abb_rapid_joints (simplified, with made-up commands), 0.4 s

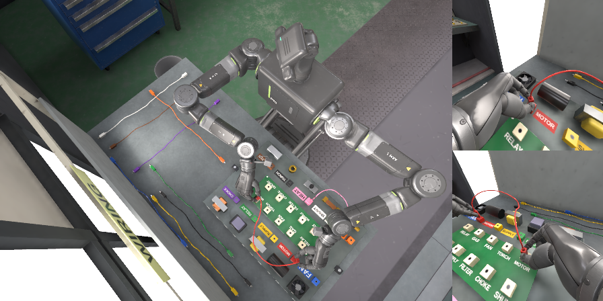R joints 96 10 -97 111 36 -58 120, 430 187 68, -8 59 -80, 98 18 4, 1, tips 16 35 124, 16 57 126, 7 45 63, -10 43 56, -22 42 51. L joints 68 98 -76 121 34 -41 122, 483 464 60, 53 -35 -77, -57 -82 -2, 1, tips 16 -36 124, 16 -58 126, 6 -45 63, -10 -43 56, -22 -41 51. Torso joints 192. Base. Camera 639 244 1169, -22 -25 -94, -72 69 -1
T_ROB_R: MoveAbsJ [96.2,9.7,-97.3,110.8,36.1,-58.1,120.4], v10, fine, tool0;
T_ROB_R: g_MoveTo 1.3;
T_ROB_R: Set_thumb [15.9,34.7,124.4];
T_ROB_R: Set_index [15.9,56.9,125.7];
T_ROB_R: Set_middle [6.6,45.1,62.9];
T_ROB_R: Set_ring [-10.3,42.8,56.3];
T_ROB_R: Set_little [-22.0,42.0,51.2];
T_ROB_L: MoveAbsJ [68.4,98.5,-75.7,121.1,34.3,-40.9,122.5], v10, fine, tool0;
T_ROB_L: g_MoveTo 0.7;
T_ROB_L: Set_thumb [15.9,-35.9,124.1];
T_ROB_L: Set_index [15.7,-58.3,125.6];
T_ROB_L: Set_middle [6.4,-45.0,63.2];
T_ROB_L: Set_ring [-9.7,-42.8,56.3];
T_ROB_L: Set_little [-21.9,-41.4,51.3];
Set_torso [191.8];
Set_base [0.0,0.0,0.0];

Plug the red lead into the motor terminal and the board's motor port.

T_ROB_R: MoveAbsJ [99.9,12.7,-101.1,105.5,48.6,-38.4,101.7], v60, fine, tool0;
T_ROB_R: g_MoveTo 0.5;
T_ROB_R: Set_thumb [17.7,51.4,118.5];
T_ROB_R: Set_index [19.4,39.6,118.6];
T_ROB_R: Set_middle [6.6,45.1,62.7];
T_ROB_R: Set_ring [-10.7,42.3,55.8];
T_ROB_R: Set_little [-21.4,41.2,51.4];
T_ROB_L: MoveAbsJ [69.1,92.5,-75.1,125.6,27.6,-62.8,138.0], v60, fine, tool0;
T_ROB_L: g_MoveTo 0.5;
T_ROB_L: Set_thumb [15.9,-52.9,118.0];
T_ROB_L: Set_index [18.7,-40.5,118.6];
T_ROB_L: Set_middle [6.4,-45.0,62.4];
T_ROB_L: Set_ring [-9.8,-43.0,56.1];
T_ROB_L: Set_little [-21.4,-40.8,51.8];
Set_base [-0.1,0.0,0.0];
